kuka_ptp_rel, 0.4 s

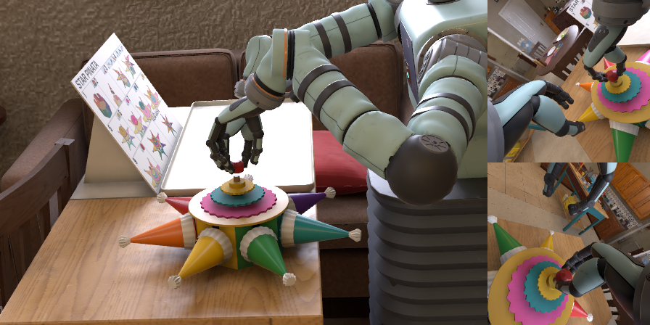R joints 83 9 -58 94 76 -102 84, 430 172 163, 0 0 -100, 77 64 0, 18, tips 12 22 104, 17 53 105, 3 52 105. L joints 31 80 -1 135 104 -99 71, 413 281 223, 0 0 -100, -97 25 0, 36, tips 13 -15 105, 18 -64 105, 3 -64 105. Torso joints 235. Base. Camera 297 1504 716, 8 -92 -38, -100 -6 -7

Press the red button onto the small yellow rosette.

R: PTP_REL {A1 -0.71, A2 0.09, A3 0.03, A4 0.05, A5 -0.82, A6 0.98, A7 -0.49}
R: GRIP(2.7)
R: SET_thumb({thumb_x 0.8, thumb_y 4.1, thumb_z -2.2})
R: SET_index({index_x 0.4, index_y -3.3, index_z -1.1})
R: SET_middle({middle_x 0.4, middle_y -1.3, middle_z 0.0})
